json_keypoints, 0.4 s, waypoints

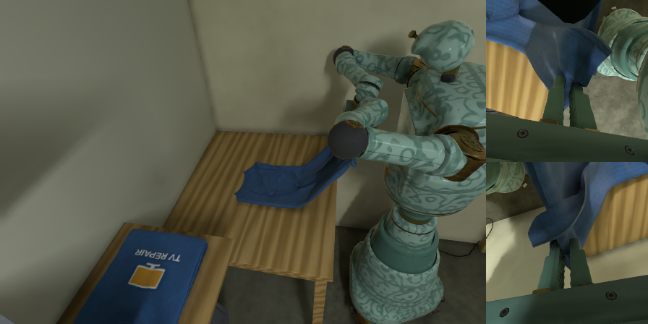R 282 -136 302, 16 -21 -96, 99 -1 17, 8. L 282 47 301, 17 -10 -98, -99 0 -17, 8. Base. Camera 370 950 1042, 27 -72 -64, -96 -25 -12
{"right": {"points": [262.6, -110.8, 418.0, 268.3, -135.5, 299.8, 296.2, -135.8, 304.6]}, "left": {"points": [261.5, 59.3, 418.2, 268.1, 47.1, 298.2, 295.9, 47.2, 303.0]}, "base": [0.0, 0.0, 0.000]}

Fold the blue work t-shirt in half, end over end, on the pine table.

{"right": {"points": [249.5, -111.0, 454.3, 258.9, -135.8, 336.5, 285.6, -136.0, 341.8]}, "left": {"points": [247.7, 58.9, 453.9, 258.4, 47.0, 334.2, 285.2, 47.2, 339.7]}, "base": [-0.1, 0.0, 0.000]}
